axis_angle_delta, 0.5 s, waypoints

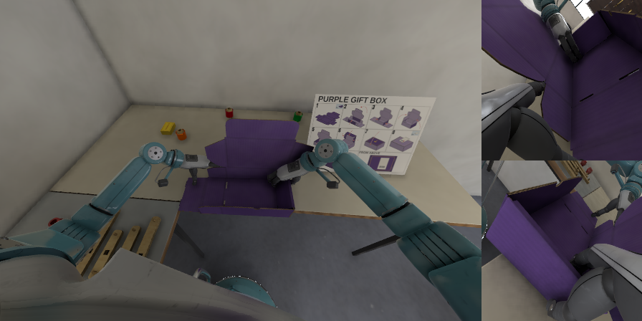R 514 -44 803, 16 -5 -99, -25 96 -9, 41, tips 16 34 123, 21 87 126, 4 94 125. L 462 254 804, 13 -18 -97, -57 79 -22, 96, tips 23 15 121, 27 -143 97, 4 -154 102. Base. Head 17 50. Camera 149 22 1335, 61 19 -77, 30 -96 0

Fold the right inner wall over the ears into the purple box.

right position: 0.0 0.3 -0.4; rotation: -0.96 -0.28 -0.02 2.3; gripper: 2.4; thumb: 0.0 0.6 -0.1; index: 0.0 -0.4 0.0; middle: 0.0 -0.3 0.0
left position: -0.2 -0.1 -1.1; rotation: -0.68 -0.57 -0.46 2.2; thumb: -0.2 -0.4 0.2; index: 0.2 0.0 0.0; middle: 0.0 0.1 0.1
base: 0.0 0.0 0.0
